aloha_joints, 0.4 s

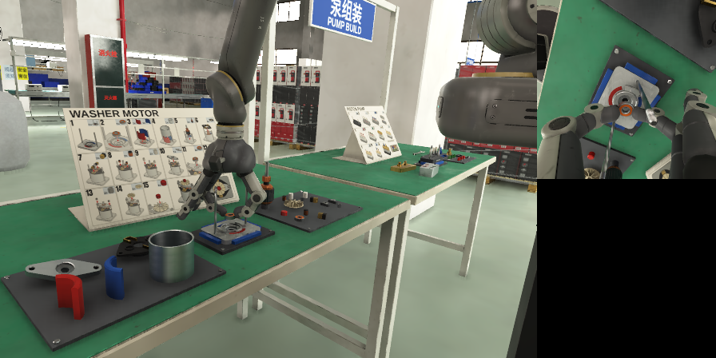R joints -13 52 -15 108 21 28 -37, 560 0 46, -1 -1 -100, 99 12 -1, 17, tips 0 -22 158, 30 104 173, 0 18 161, -30 107 171. Torso joints 879. Base. Camera 184 688 328, 37 -90 -24, -92 -39 5
[-0.226, 0.903, -0.263, 1.890, 0.370, 0.493, -0.646, 0.11, 0.000, -0.022, 0.158, 0.030, 0.104, 0.173, 0.000, 0.018, 0.161, -0.030, 0.107, 0.171, 0.879, 0.000, 0.000, 0.000]

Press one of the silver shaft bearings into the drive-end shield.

[-0.202, 0.932, -0.238, 1.885, 0.390, 0.451, -0.654, 0.02, 0.000, -0.014, 0.154, 0.030, 0.108, 0.170, 0.000, 0.006, 0.154, -0.030, 0.108, 0.170, 0.879, 0.000, 0.000, 0.000]
